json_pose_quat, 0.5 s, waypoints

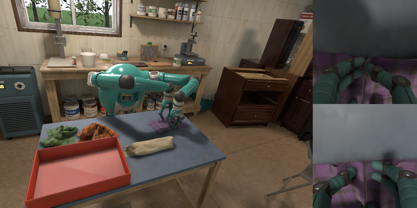R 390 220 18, 7 0 -100, -7 100 0, 26, tips 0 -24 145, 12 20 146, -12 19 146. L 500 226 16, -5 0 -100, 6 -100 -1, 0, tips 0 7 143, 12 -8 145, -12 -8 145. Base. Camera 1330 -352 689, -79 40 -46, 40 91 11
{"right": {"position": [0.390, 0.220, 0.018], "rotation": [0.033, -0.036, 0.999, 0.000], "gripper": 0.026, "thumb": [0.000, -0.024, 0.145], "index": [0.012, 0.020, 0.146], "middle": [-0.012, 0.019, 0.146]}, "left": {"position": [0.500, 0.226, 0.016], "rotation": [0.003, -0.999, -0.028, 0.023], "gripper": 0.000, "thumb": [0.000, 0.007, 0.143], "index": [0.012, -0.008, 0.145], "middle": [-0.012, -0.008, 0.145]}, "base": [0.000, 0.000, 0.000]}

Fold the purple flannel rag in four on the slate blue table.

{"right": {"position": [0.390, 0.220, 0.016], "gripper": 0.048, "thumb": [0.000, -0.034, 0.146], "index": [0.012, 0.037, 0.147], "middle": [-0.012, 0.027, 0.146]}, "left": {"position": [0.501, 0.226, 0.016], "thumb": [0.000, -0.010, 0.134], "index": [0.012, 0.006, 0.139], "middle": [-0.012, 0.005, 0.139]}}
